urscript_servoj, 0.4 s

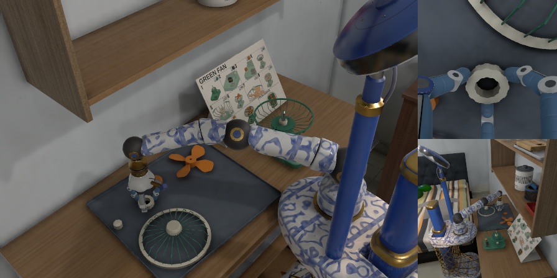R joints -35 75 44 36 -43 78 -27, 502 476 25, 0 -1 -100, 6 100 -1, 50, tips 0 -33 146, 29 16 146, -28 16 146. Torso joints 525. Base. Camera -499 849 1190, 64 -41 -65, -58 -82 -4
servoj([-0.6139, 1.3101, 0.7596, 0.6290, -0.7522, 1.3700, -0.4703])
rq_move(166)
set_thumb([0.000, -0.033, 0.146])
set_index([0.029, 0.016, 0.146])
set_middle([-0.028, 0.016, 0.146])
set_torso([0.525])
set_base([0.000, 0.000, 0.0000])

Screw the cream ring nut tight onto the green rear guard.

servoj([-0.4055, 1.1022, 0.8468, 1.0041, -0.7649, 1.3164, -0.4557])
rq_move(192)
set_thumb([0.000, -0.024, 0.143])
set_index([0.017, 0.010, 0.142])
set_middle([-0.018, 0.010, 0.142])
